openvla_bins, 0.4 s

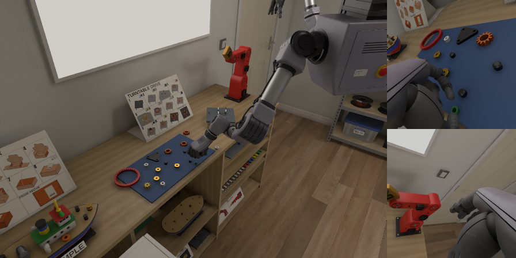R 461 -648 1451, 0 84 54, -18 -54 82, 96, tips 15 -12 123, 26 105 124, 5 106 125, -16 106 122, -40 102 103. L 22 145 1331, 0 84 55, 95 -17 26, 10, tips 15 -29 108, 22 -64 110, 5 -43 74, -11 -40 66, -27 -38 59. Base. Camera 891, 0 -84 -54

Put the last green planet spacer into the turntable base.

128 128 128 128 128 128 255 128 128 128 128 128 128 128 128 128 128 128 128 128 128 128 124 136 120 127 123 124 26 128 128 128 128 128 128 128 128 128 128 128 128 128 128 128 128 128 128
